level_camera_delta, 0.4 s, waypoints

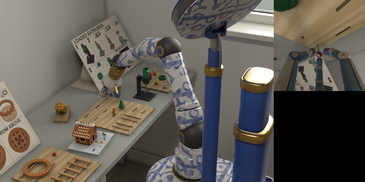R -182 1047 1932, -31 84 44, -92 -39 9, 26, tips 0 -20 147, 18 11 146, -18 11 147. Base. Camera 1085, -2 48 88, 100 4 0

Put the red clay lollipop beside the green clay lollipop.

R500500500500500500475t500507500i493496500m507496500 B500500500
